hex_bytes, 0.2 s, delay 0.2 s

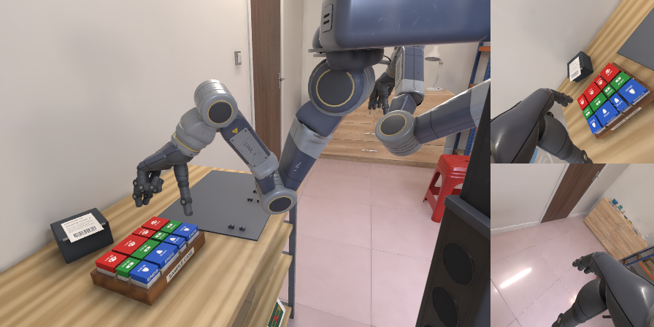R 464 201 972, 0 100 0, 2 0 100, 96, tips 15 -12 123, 21 106 124, 4 106 125, -13 107 122, -28 104 102. L -180 278 491, -13 96 -27, 91 1 -41, 96, tips 15 12 123, 24 -105 125, 7 -106 126, -10 -41 66, -22 -39 60. Base. Camera 1259, -2 37 93, 100 5 0

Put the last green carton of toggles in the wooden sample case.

done
